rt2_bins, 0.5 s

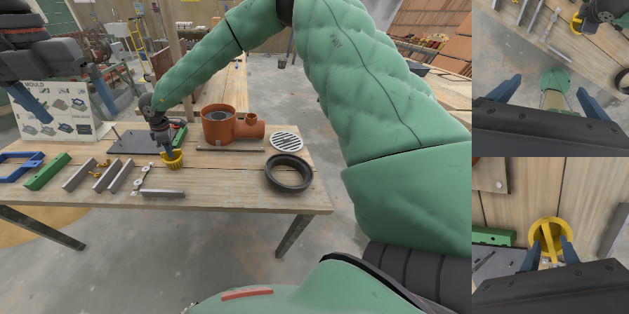R 706 101 91, 0 0 -100, -100 -2 0, 38. L 519 201 388, 0 0 -100, 0 -100 0, 110. Camera 141 -20 550, 68 -21 -70, -29 -96 1

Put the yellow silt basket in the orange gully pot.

0 128 128 122 129 128 128 167 128 128 128 128 128 128 0
